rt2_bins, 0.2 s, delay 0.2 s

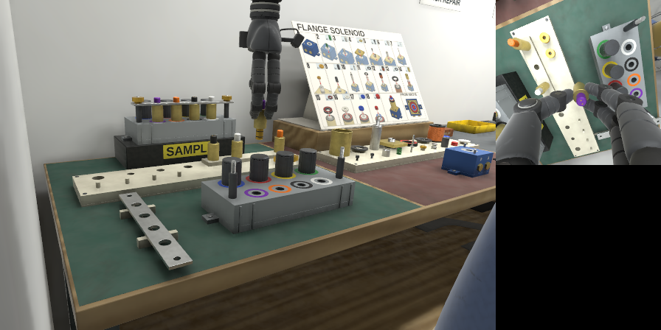R 693 -41 171, 0 0 -100, -92 39 0, 15, tips 0 -18 176, 15 20 178, -15 17 177. Base. Camera 55 386 268, 81 -51 -28, -52 -85 4

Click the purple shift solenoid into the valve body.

0 91 152 128 129 130 128 254 128 128 128 128 128 128 128 128 128 128 128 128
